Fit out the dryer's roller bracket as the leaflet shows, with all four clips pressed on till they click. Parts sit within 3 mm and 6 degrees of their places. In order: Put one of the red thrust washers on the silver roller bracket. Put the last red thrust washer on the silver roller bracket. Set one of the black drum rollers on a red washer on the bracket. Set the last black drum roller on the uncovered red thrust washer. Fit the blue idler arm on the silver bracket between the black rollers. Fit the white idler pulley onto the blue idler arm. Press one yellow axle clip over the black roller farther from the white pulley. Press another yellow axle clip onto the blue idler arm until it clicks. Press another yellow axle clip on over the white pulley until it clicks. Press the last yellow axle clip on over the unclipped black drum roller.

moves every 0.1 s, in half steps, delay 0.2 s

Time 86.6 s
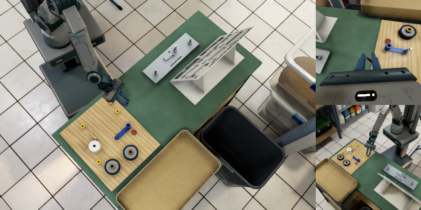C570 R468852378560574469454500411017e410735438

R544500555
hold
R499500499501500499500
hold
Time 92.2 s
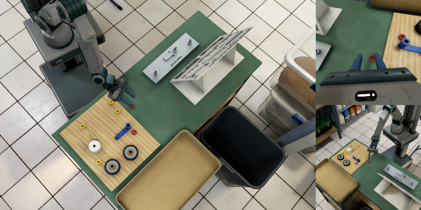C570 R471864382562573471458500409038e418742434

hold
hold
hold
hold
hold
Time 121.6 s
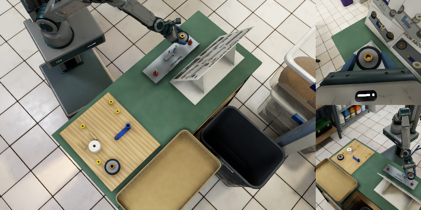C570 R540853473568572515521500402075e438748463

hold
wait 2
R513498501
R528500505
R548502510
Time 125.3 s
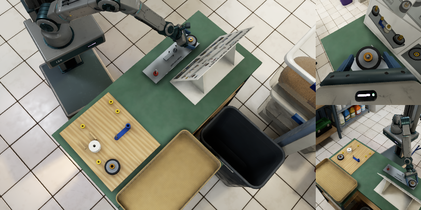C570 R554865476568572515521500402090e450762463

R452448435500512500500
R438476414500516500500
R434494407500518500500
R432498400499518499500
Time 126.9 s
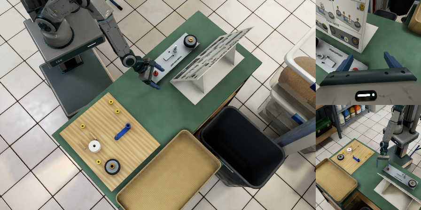C570 R507853406569570484478499402094e427741451

R439500395499520499500
R439500395500518500500
R439500395500518500500
R438500394500518500500
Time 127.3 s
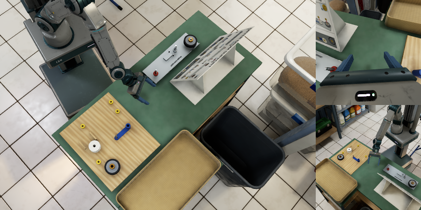C570 R494853384567570475465499406094e424741443

R441498394499518499500
R442498393499520499500
R442500393499520499500e490520458
R442500393500518500500e489522456
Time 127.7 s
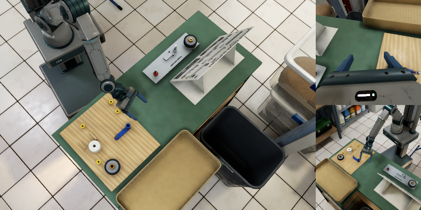C570 R482853363564570467454499411094e420744433

R442500393500518500500
R442500393499518499500
R444500394499518499500
R444498394499518499500
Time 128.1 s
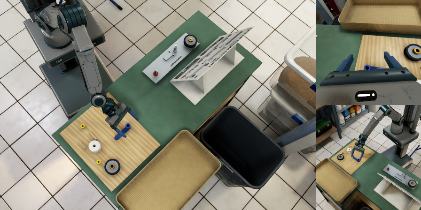C570 R470853341559569458442500418094e417748424

R443498391500520500500
R444502394500518500500
R449514399499516499500e492550451
R454528412499514499500e496556452
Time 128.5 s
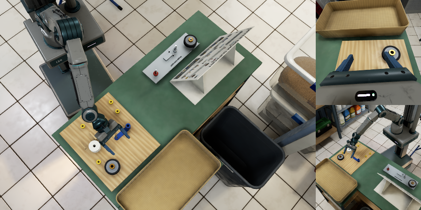C570 R458853319553569451432500426094e414755413

R470534439e498550462
R484530465
R494518486
hold
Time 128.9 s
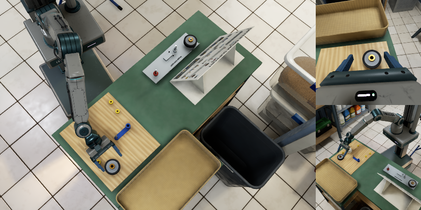C570 R449858301549569446426500433094e412765404

hold
hold
hold
hold
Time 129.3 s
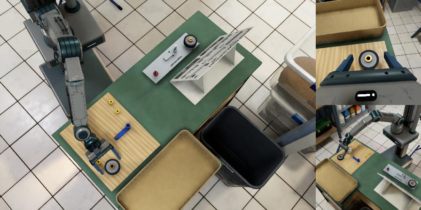C570 R448860299549568446426500433094e412768402

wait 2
R500510500
R501520499
R503534497
R506540494
R504540496
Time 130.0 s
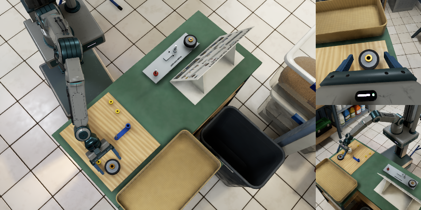C570 R448862299549568446426500433094e412769401

R503530497
hold
R500504500
hold
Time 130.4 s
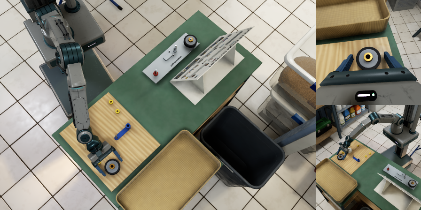C570 R449870298549569446426500433094e413774399

hold
R500500500500500500460
R500500500500500500460
R500500500500500500460
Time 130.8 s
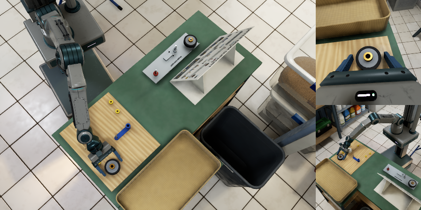C570 R449870298549568446426500433094e413774398

R500500500500500500490
R500500500500500500490
R500500500500500500490
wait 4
R500486500
R500466500
R503434506
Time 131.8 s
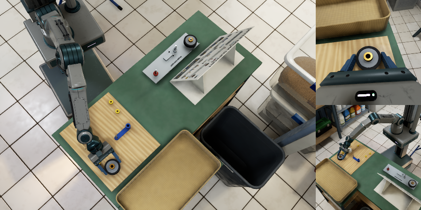C570 R449870298549568446426500433075e413774398

R505416518e502444535
R517422549500492500500e504434545
R532446580500484500500e503434549
R539474601500480500500e501442548
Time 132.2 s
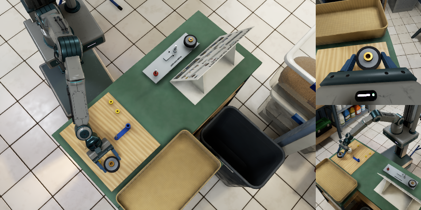C570 R450857301549568446426500433075e412767403

R542492609501480499500e503450547
R542502612501480499500
R544502611500480500500
R544502611500480500500
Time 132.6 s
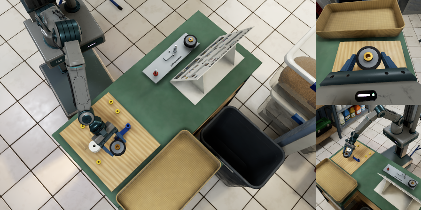C570 R458852321556568453436500423075e413754413

R542500612500478500500
R541502611500478500500
R541502611501480501500
R542502612501480501500
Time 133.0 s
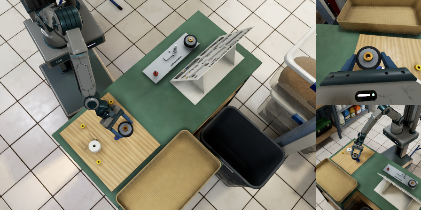C570 R467852344562568461448500415075e414747422

R541500611500480500500
R541500611500480500500
R541500611501480499500e512484545
R542500612501480499500
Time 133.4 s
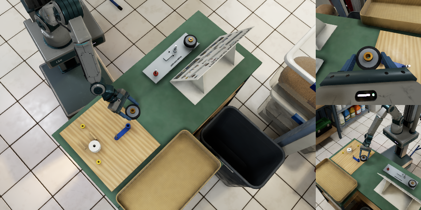C570 R475852366567568470460499408075e415741431

R540502612500480500500
R541500611500480500500
R540500609500480500500
R540500609500480500500
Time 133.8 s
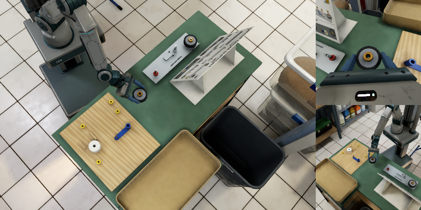C570 R484853389570568480473500404075e417738440

R540500609500480500500
R538500608501480501500
R534500598501482501500
R526500574500486500500
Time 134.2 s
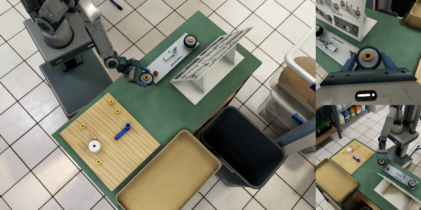C570 R492853412572568490487500401075e419736449

R515500548500490500500
R508500521
R502498507501498499500
hold
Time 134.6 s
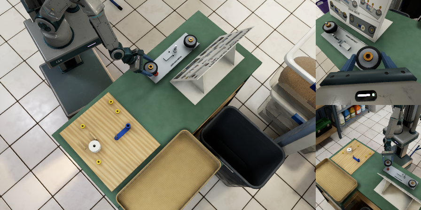C570 R497853426573569497496500400075e420735454

hold
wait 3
R514500500
R528502499
R537506499
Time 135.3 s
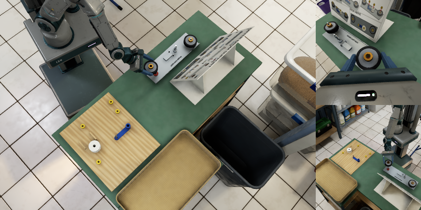C570 R497853426573568498496500400075e420735454

R530512498
R518516498
R507518498
R500518500
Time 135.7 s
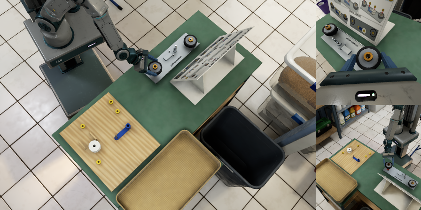C570 R503854426573568498496500400075e424738453

R497514500
R497514500
R500512500
hold
